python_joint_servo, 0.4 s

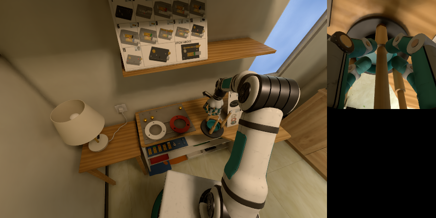R joints 3 35 93 0 52 91, 641 -30 136, 1 0 -100, -6 -100 0, 29, tips 0 -23 146, 21 -7 146, 13 18 146, -13 18 146, -22 -7 146. Torso joints 674. Camera 19 202 817, 64 13 -75, 20 -98 0
arm.servo_j([0.053, 0.616, 1.616, 0.000, 0.902, 1.580])
arm.gripper.move(0.029)
arm.move_thumb(0.000, -0.023, 0.146)
arm.move_index(0.021, -0.007, 0.146)
arm.move_middle(0.013, 0.018, 0.146)
arm.move_ring(-0.013, 0.018, 0.146)
arm.move_little(-0.022, -0.007, 0.146)
torso.move(0.674)

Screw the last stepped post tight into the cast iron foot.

arm.servo_j([0.053, 0.619, 1.612, -0.002, 0.907, 0.734])
arm.gripper.move(0.030)
arm.move_index(0.022, -0.007, 0.146)
arm.move_middle(0.014, 0.019, 0.146)
arm.move_ring(-0.014, 0.019, 0.146)
arm.move_little(-0.022, -0.007, 0.147)
